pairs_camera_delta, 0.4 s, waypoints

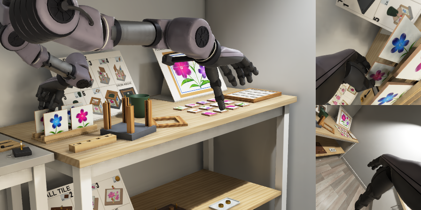R 173 -29 1171, 38 85 37, 44 -51 74, 96, tips 15 -12 123, 26 105 124, 5 106 125, -16 106 122, -40 102 103. L -413 22 1827, -35 93 -4, 63 21 -74, 26, tips 15 -26 124, 22 -67 125, 5 -68 126, -11 -40 66, -27 -38 60. Base. Camera 494, -3 -98 -21

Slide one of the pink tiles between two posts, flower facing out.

R: position x=+0 y=+0 z=+0 thumb thumb_x=+0 thumb_y=+0 thumb_z=+0 index index_x=+0 index_y=+0 index_z=+0 middle middle_x=+0 middle_y=+0 middle_z=+0 ring ring_x=+0 ring_y=+0 ring_z=+0 little little_x=+0 little_y=+0 little_z=+0 | L: position x=+0 y=+9 z=+3 rotation rx=+0.2 ry=+0.2 rz=+0.0 grip=+1 thumb thumb_x=+0 thumb_y=+1 thumb_z=+0 index index_x=+0 index_y=+0 index_z=+0 middle middle_x=+0 middle_y=+0 middle_z=-1 ring ring_x=+0 ring_y=+0 ring_z=+0 little little_x=+0 little_y=+1 little_z=-1
